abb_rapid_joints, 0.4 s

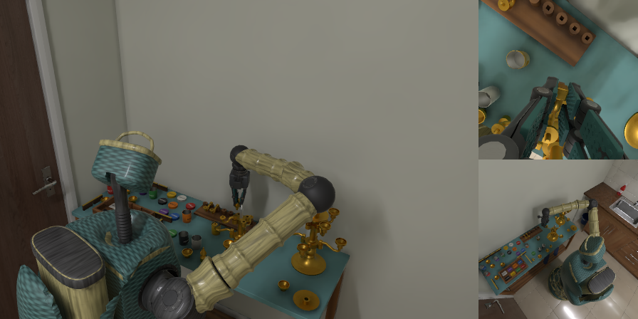R joints 123 22 71 104 -64 -75 45, 666 72 209, 6 4 -100, 50 -87 0, 13. Torso joints 516. Camera -463 -869 1174, 68 57 -46, 66 -75 4
MoveAbsJ [123.0,21.7,70.6,104.3,-64.2,-74.9,45.0], vmax, fine, tool0;
g_MoveTo 13.1;
Set_torso [516.4];

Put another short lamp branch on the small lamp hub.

MoveAbsJ [127.4,27.1,77.2,112.1,-58.4,-81.4,34.0], vmax, fine, tool0;
g_MoveTo 0.3;
Set_torso [517.4];
